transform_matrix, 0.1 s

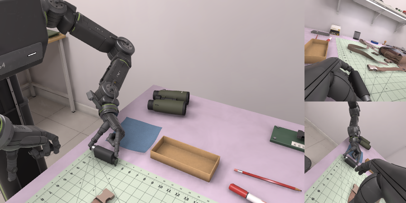R 470 -239 163, 0 0 -100, 9 100 0, 81, tips 13 -11 103, 20 89 104, 5 90 105, -9 33 56, -18 33 50. L 474 -28 36, 3 -84 -55, -100 -2 -4, 59, tips 14 9 104, 13 -88 104, 5 -38 52, -9 -36 47, -18 -35 43. Base. Camera 891 -463 560, -42 74 -52, 87 50 0
right matrix: -0.996 0.090 0.001 0.470 0.090 0.996 0.002 -0.239 -0.001 0.002 -1.000 0.163; gripper: 0.081; thumb: 0.013 -0.011 0.103; index: 0.020 0.089 0.104; middle: 0.005 0.090 0.105; ring: -0.009 0.033 0.056; little: -0.018 0.033 0.050
left matrix: -0.022 -0.999 0.035 0.474 -0.547 -0.017 -0.837 -0.028 0.837 -0.038 -0.546 0.036; gripper: 0.059; thumb: 0.014 0.009 0.104; index: 0.013 -0.088 0.104; middle: 0.005 -0.038 0.052; ring: -0.009 -0.036 0.047; little: -0.018 -0.035 0.043
base: 0.000 0.000 0.000

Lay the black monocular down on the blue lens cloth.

right matrix: -0.996 0.090 0.001 0.470 0.090 0.996 0.001 -0.239 -0.001 0.001 -1.000 0.163; thumb: 0.013 -0.010 0.103; little: -0.017 0.033 0.051
left matrix: -0.023 -0.999 0.036 0.474 -0.547 -0.017 -0.837 -0.028 0.837 -0.039 -0.546 0.036; gripper: 0.060; thumb: 0.013 0.010 0.104; index: 0.013 -0.089 0.104; little: -0.018 -0.034 0.044
